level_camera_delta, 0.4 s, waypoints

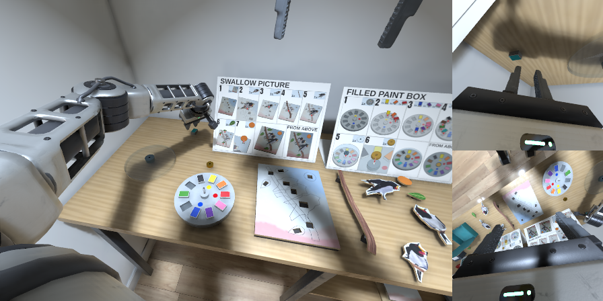R 127 34 257, 0 100 0, -91 0 42, 110. L -148 419 626, -34 84 43, -78 0 -62, 28. Base. Head 25 42. Camera 509, 0 67 74, 100 0 0

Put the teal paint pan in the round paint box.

R500500500 L495515555514571505500 B500500500
